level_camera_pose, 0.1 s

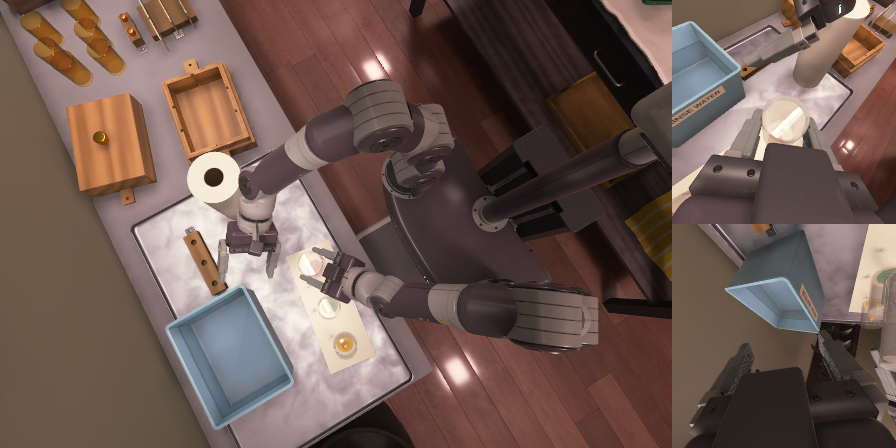R -191 846 25, -23 63 -74, 89 44 10, 94. L -48 886 43, -70 65 30, 40 1 91, 57. Base. Camera 1123, 1 99 16, 100 -1 0
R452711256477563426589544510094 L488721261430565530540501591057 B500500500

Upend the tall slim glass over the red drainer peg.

L488721261430565530540501592048
